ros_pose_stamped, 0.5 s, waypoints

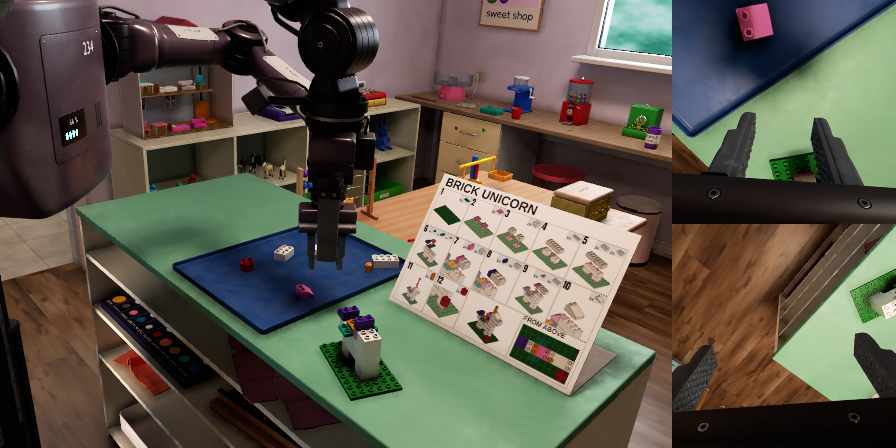R 488 -153 377, 0 0 -100, 0 100 0, 110. L 469 274 121, 0 0 -100, 99 10 0, 44. Base. Camera 509 -782 644, -2 92 -38, 100 4 5
right_pose: {position: {x: 0.4882, y: -0.1535, z: 0.3772}, orientation: {x: 0.000, y: -1.000, z: 0.000, w: 0.001}}
right_gripper: {position: 0.1100}
left_pose: {position: {x: 0.4688, y: 0.2738, z: 0.1214}, orientation: {x: 0.670, y: 0.742, z: -0.001, w: 0.002}}
left_gripper: {position: 0.0442}
base: {forward: 0.0000, left: 0.0000, turn_left: 0.000}

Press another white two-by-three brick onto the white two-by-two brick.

right_pose: {position: {x: 0.4882, y: -0.1524, z: 0.3776}, orientation: {x: 0.000, y: -1.000, z: 0.000, w: 0.002}}
left_pose: {position: {x: 0.3926, y: 0.4558, z: 0.0868}, orientation: {x: 0.769, y: 0.639, z: -0.002, w: 0.002}}
base: {forward: 0.0000, left: -0.0001, turn_left: 0.000}
